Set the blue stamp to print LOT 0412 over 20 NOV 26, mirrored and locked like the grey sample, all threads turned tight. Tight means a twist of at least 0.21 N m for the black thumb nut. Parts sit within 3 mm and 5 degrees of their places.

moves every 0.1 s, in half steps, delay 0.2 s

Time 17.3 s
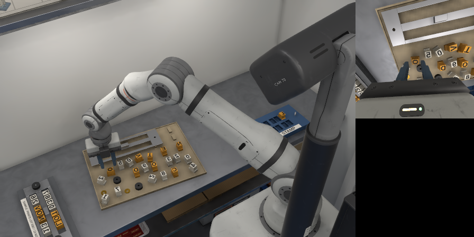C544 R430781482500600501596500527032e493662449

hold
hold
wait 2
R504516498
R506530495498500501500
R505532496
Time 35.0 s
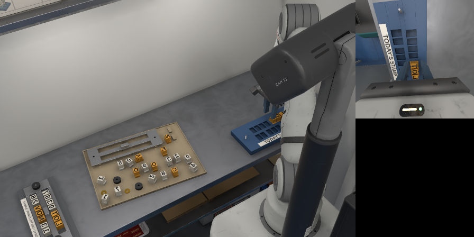C544 R576774538500600501449499586032e574642482

R383492458500494500500
R384498456498494501500
R383500458498494501500
R383500458501494502500
R382500457501492502500
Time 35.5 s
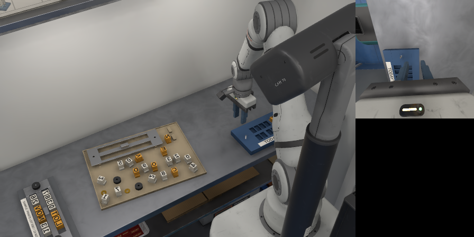C544 R544772526500600500445500583032e556637475

R382500457500492500500
R383500458498494501500
R383500458499494503500
R383500458501492502500
R385500457500492500500
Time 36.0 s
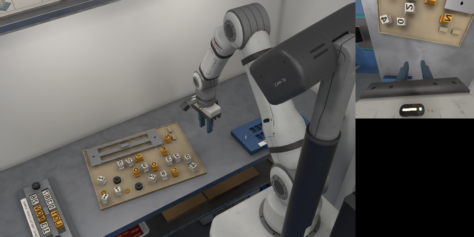C544 R512772515500600500439500580032e538637469

R383500458498494501500
R383500458499494503500
R383500458501494502500
R382502457500494500500
R382506457500494500500
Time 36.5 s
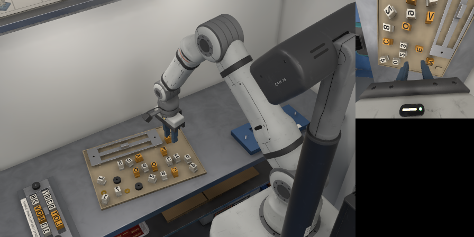C544 R480772503500600500434500575032e520642461

R387512458501494502500
R395520461499496503500
R415528470499496503500
R445536482
R473534491
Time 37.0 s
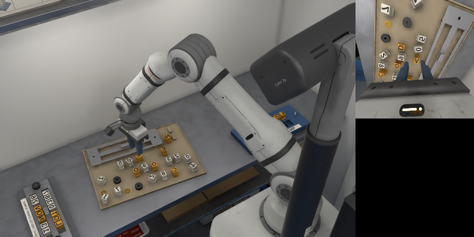C544 R451776493500600500431500572032e504652455

R492524497
R499512498
R502504499500500500500
hold
R500500500
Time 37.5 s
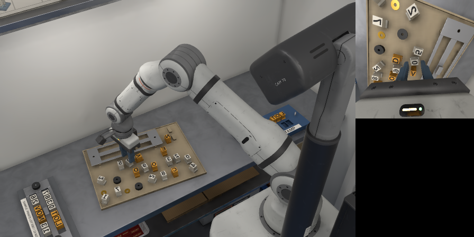C544 R447782492499600500431499572032e501657456

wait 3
R500512500500498500500
R500526500
R500528500
R501520502500498500500
R502510499
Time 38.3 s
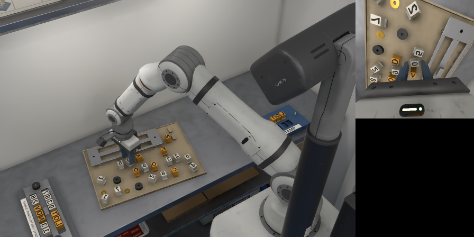C544 R447785492499600500430500571032e500659456

hold
hold
hold
R500500500500500500468
hold
hold
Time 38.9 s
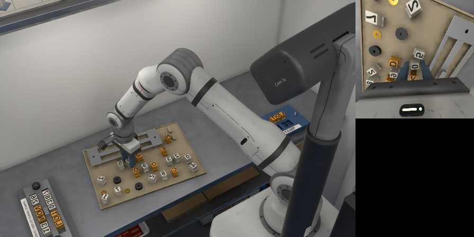C544 R447788492499600500429500571032e499660457

hold
hold
hold
R500488500
R500470500
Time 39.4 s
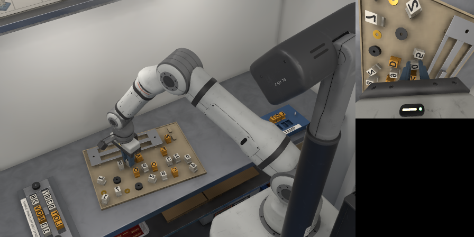C544 R447788492499600500429500571020e499661457

R511446504
R528426509500502500500
R556424520500504500500
R588444531500506500500
R609466539499506498500
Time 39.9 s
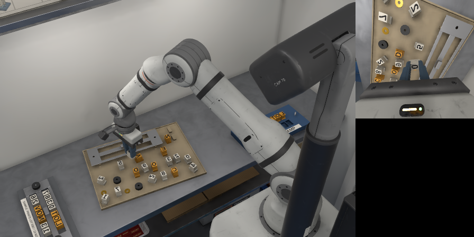C544 R451775493499600500430499571020e504653455

R617482542499506498500
R619492541499506498500
R619496541500506500500
R617498542500506500500
R617500542499508498500
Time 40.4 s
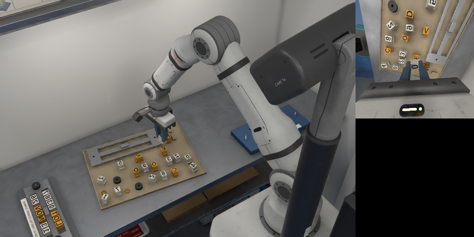C544 R485768505499600500435499576020e525638461

R617500542501508497500
R619500541502508499500
R619498541500508500500
R619498541499508498500
R617500542501506497500
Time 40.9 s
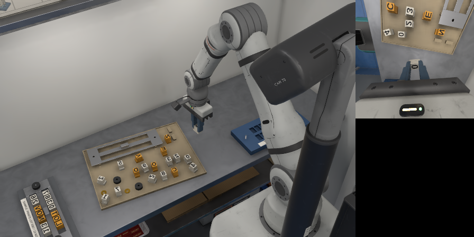C544 R517768516499600500440499580020e542634467

R619500541501506497500
R619500541500508500500
R619500541500508500500
R617504542499506498500
R617508542501506497500
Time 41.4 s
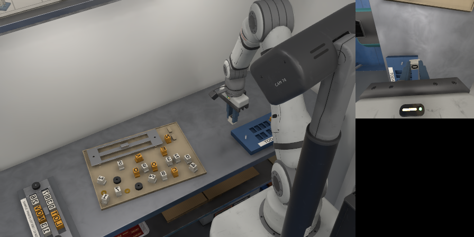C544 R549768527499600500446499584020e560635473

R612520540
R604532537500504500500
R577544527500504500500
R537552513
R508544503
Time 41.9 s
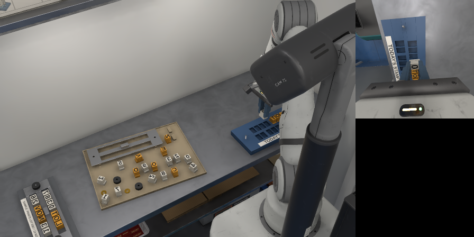C544 R578775537499600500450500587020e576642482

R498528501
R500514500
hold
hold
hold
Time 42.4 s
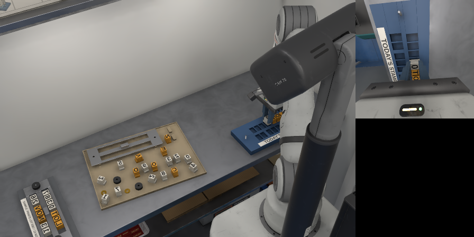C544 R579782537500600500450499587020e577647486

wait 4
R500502500
R500504500
R499510498
R499512498
R500514500
R498514501
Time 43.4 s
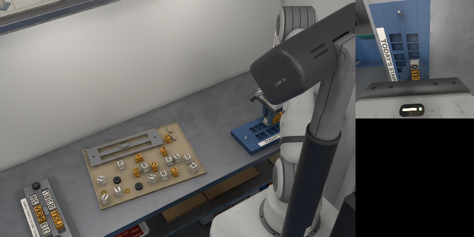C544 R579784537500600500450500587020e576648486

hold
R500502500
hold
hold
R500502500500500500512
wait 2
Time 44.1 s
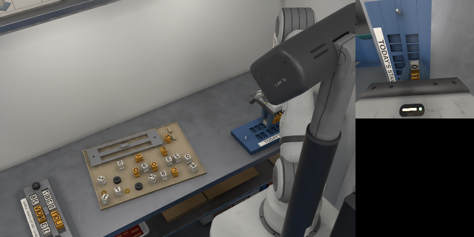C544 R579786537500600500450500587020e576649487

hold
hold
hold
R500488500
R500470500
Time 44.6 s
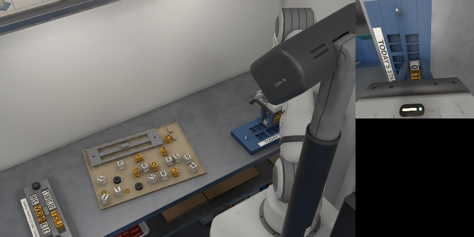C544 R579786537500600500450500587032e576649488

R486454489
R462444472500498500500
R436448453500494500500
R415464438500490500500
R404482428500490500500
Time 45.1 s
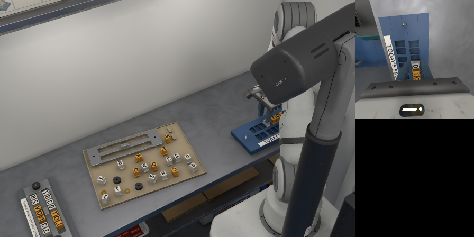C544 R571774532500600501448499586032e572639479

R399492428498490501500
R399496426498488501500
R399498428500488500500
R401500427500488500500
R400500426498488501500
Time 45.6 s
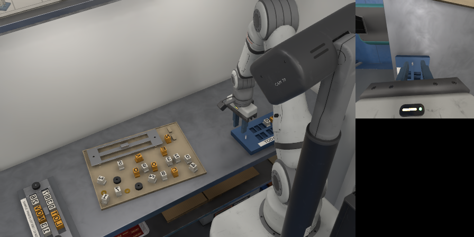C544 R544772512500600501440500580032e555632469

R399502426499488503500
R399504426499488503500
R402510429498490501500
R406520434498492501500
R426528447501494502500
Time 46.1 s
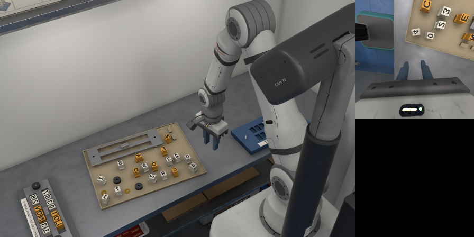C544 R517773492500600500431500573032e538630460

R453536467501496502500
R476534483498498501500
R490524494498498501500
R497512499
hold
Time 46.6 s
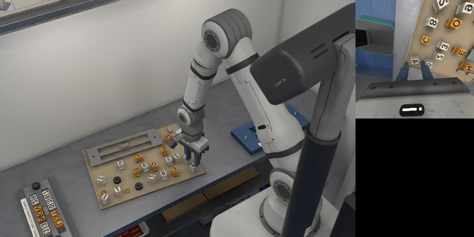C544 R505781484500600500429500570032e527635459

R501502502
hold
hold
hold
R502514504
R504528505500502500500
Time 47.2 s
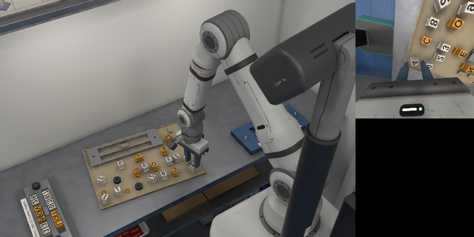C544 R505782484500600500429500570032e527636460

R504530503
R500524500
hold
R500504500
R502500499
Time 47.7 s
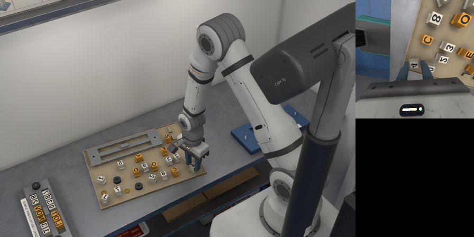C544 R506788484500600500429500571032e524641464

hold
hold
hold
R500500500500500500468
hold
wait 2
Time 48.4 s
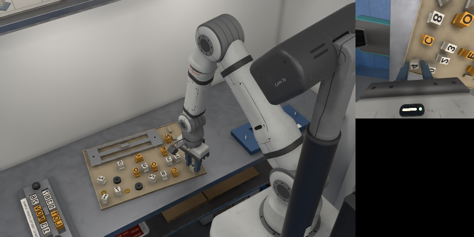C544 R506788484500600500429500571032e524641464

hold
hold
R500488500
R500470500
R510446506
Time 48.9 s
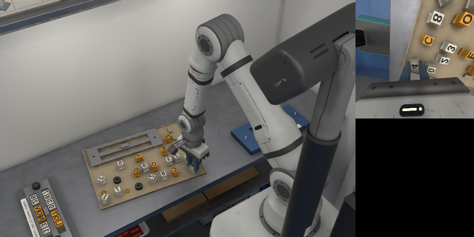C544 R506788484500600500429500571020e524641464

R524424517500502500500
R546424536500506500500
R575444555500510500500
R593468569499510498500
R600482574499510498500
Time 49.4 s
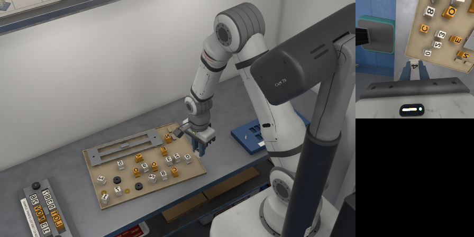C544 R516770492499600500432499573020e539629458

R601492574502512499500
R602498575502514499500
R602500575501512497500
R603502577499512498500
R602506575499512498500
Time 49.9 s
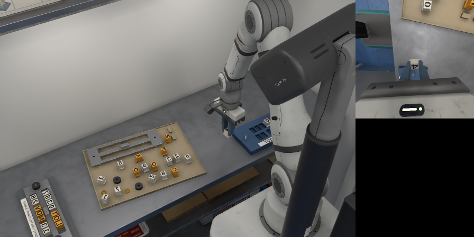C544 R543768512499600500441500580020e556630466

R602510575502512499500
R596520572502510499500
R589532566501510497500
R568544550
R534552524500504500500
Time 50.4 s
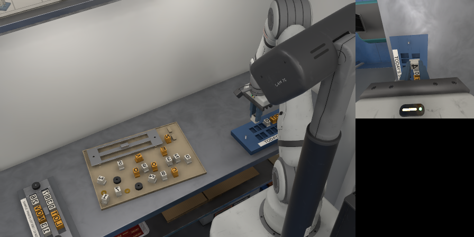C544 R570772531500600500449500586020e571638478

R508546507
R500530500502500499500
R500516500
hold
hold
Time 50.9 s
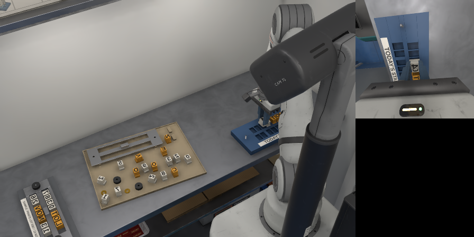C544 R574782535500600500451500587020e574645484

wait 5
R499502498
R499506498
R500510500
R500512500
R500514500
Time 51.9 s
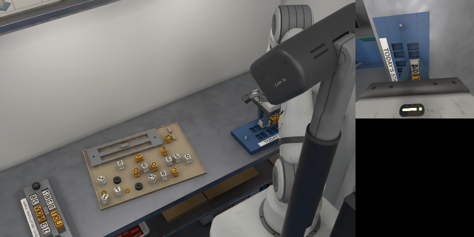C544 R574783535500600500451500587020e573646485

R500516500
R500512500
hold
hold
R500500500500500500512
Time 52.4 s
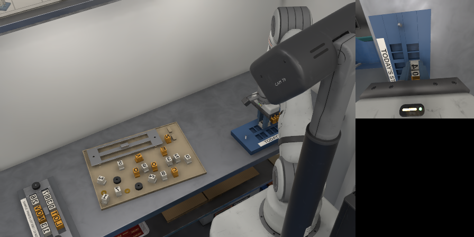C544 R574786534500600500451500587020e574648487

hold
hold
hold
R500500500
hold
R500490500
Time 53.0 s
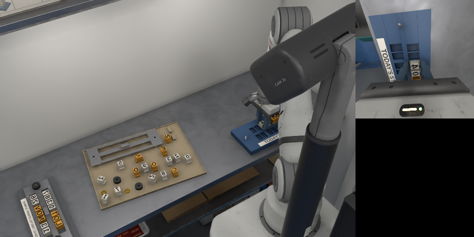C544 R574786534500600500451500587032e574648487

R500472500
R488456493500494500500
R463444478498484501500
R435448462500474500500
R412464449500466500500
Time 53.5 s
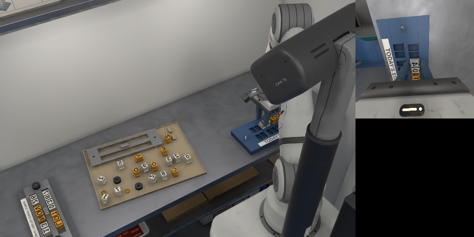C544 R571777532500600500446500584032e571642481

R399480442500462500500
R396490441500458500500
R396496441498454501500
R396500441498452501500
R396500441500452500500
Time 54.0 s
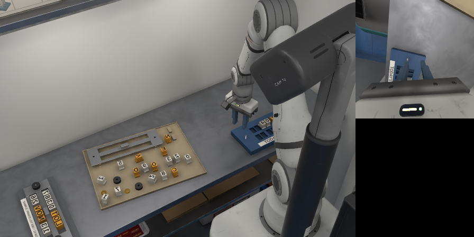C544 R544772517500600500419500559032e556634471

R396500439500450500500
R396500439498448501500
R396500441499446503500
R396500441499444503500
R396500439498444501500
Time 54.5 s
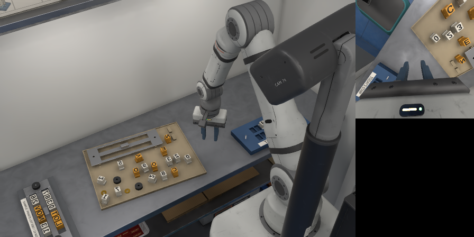C544 R516772501500600500401500514032e539632463

R394500440500444500500
R395500442501444502500
R396500441499446503500
R396500441498446501500
R396500441498448501500
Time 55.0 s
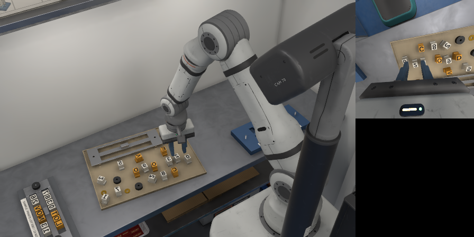C544 R487772485500600501408500462032e523634452

R396500439498450501500
R396500441500450500500
R396500441501452502500
R396502441499454503500
R398506440498458501500
